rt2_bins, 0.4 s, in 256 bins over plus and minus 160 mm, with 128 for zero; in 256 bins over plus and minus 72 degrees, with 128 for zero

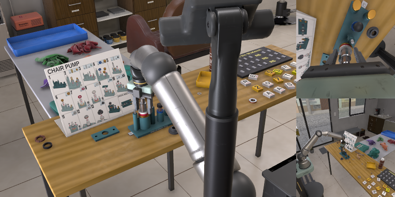R 653 -86 99, 0 0 -100, -87 -49 0, 52. Base. Camera -423 479 861, 76 -41 -51, -51 -86 -6

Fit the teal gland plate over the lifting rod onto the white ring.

0 129 130 162 128 128 128 134 128 128 128
